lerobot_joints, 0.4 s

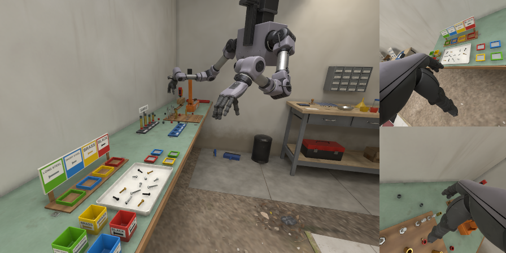R joints 2 47 88 10 -89 88, 402 -660 232, 0 0 -100, 1 -100 0, 96, tips 15 -12 123, 26 105 124, 5 106 125, -11 40 66, -27 38 60. L joints 25 25 91 25 -79 1, 593 425 283, 0 0 -100, -100 0 0, 96, tips 15 12 123, 26 -105 124, 5 -106 125, -16 -106 122, -40 -102 103. Torso joints 647. Base. Camera 1080 1003 464, -45 -84 -31, -88 47 2
{"right_j1.pos": 2.5, "right_j2.pos": 46.9, "right_j3.pos": 87.6, "right_j4.pos": 9.9, "right_j5.pos": -89.3, "right_j6.pos": 87.6, "right_grip.pos": 100, "right_thumb_x.pos": 15.0, "right_thumb_y.pos": -12.3, "right_thumb_z.pos": 123.0, "right_index_x.pos": 25.9, "right_index_y.pos": 105.5, "right_index_z.pos": 124.4, "right_middle_x.pos": 5.0, "right_middle_y.pos": 106.4, "right_middle_z.pos": 125.3, "right_ring_x.pos": -11.3, "right_ring_y.pos": 40.0, "right_ring_z.pos": 66.0, "right_little_x.pos": -27.1, "right_little_y.pos": 37.7, "right_little_z.pos": 59.6, "left_j1.pos": 24.6, "left_j2.pos": 24.8, "left_j3.pos": 91.3, "left_j4.pos": 24.7, "left_j5.pos": -78.8, "left_j6.pos": 0.6, "left_grip.pos": 100, "left_thumb_x.pos": 15.0, "left_thumb_y.pos": 12.0, "left_thumb_z.pos": 123.1, "left_index_x.pos": 25.9, "left_index_y.pos": -105.4, "left_index_z.pos": 124.4, "left_middle_x.pos": 5.0, "left_middle_y.pos": -106.2, "left_middle_z.pos": 125.3, "left_ring_x.pos": -16.1, "left_ring_y.pos": -106.3, "left_ring_z.pos": 121.7, "left_little_x.pos": -39.7, "left_little_y.pos": -102.0, "left_little_z.pos": 103.2, "t1.pos": 646.8, "forward.pos": 0.0, "left.pos": 0.0, "turn_left.pos": 0.0}

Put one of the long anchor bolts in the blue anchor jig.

{"right_j1.pos": 2.6, "right_j2.pos": 45.9, "right_j3.pos": 86.6, "right_j4.pos": 8.9, "right_j5.pos": -88.5, "right_j6.pos": 87.4, "right_grip.pos": 98, "right_thumb_x.pos": 15.0, "right_thumb_y.pos": -6.6, "right_thumb_z.pos": 124.1, "right_index_x.pos": 25.4, "right_index_y.pos": 99.7, "right_index_z.pos": 125.5, "right_middle_x.pos": 5.0, "right_middle_y.pos": 100.3, "right_middle_z.pos": 125.3, "right_ring_x.pos": -11.2, "right_ring_y.pos": 39.9, "right_ring_z.pos": 66.6, "right_little_x.pos": -27.0, "right_little_y.pos": 37.8, "right_little_z.pos": 59.1, "left_j1.pos": 24.6, "left_j2.pos": 24.9, "left_j3.pos": 91.3, "left_j4.pos": 24.7, "left_j5.pos": -78.8, "left_j6.pos": 0.6, "left_grip.pos": 100, "left_thumb_x.pos": 15.0, "left_thumb_y.pos": 11.9, "left_thumb_z.pos": 123.1, "left_index_x.pos": 25.9, "left_index_y.pos": -105.4, "left_index_z.pos": 124.4, "left_middle_x.pos": 5.0, "left_middle_y.pos": -106.2, "left_middle_z.pos": 125.3, "left_ring_x.pos": -16.1, "left_ring_y.pos": -106.3, "left_ring_z.pos": 121.7, "left_little_x.pos": -39.7, "left_little_y.pos": -102.0, "left_little_z.pos": 103.2, "t1.pos": 646.7, "forward.pos": 0.1, "left.pos": -0.2, "turn_left.pos": 0.0}
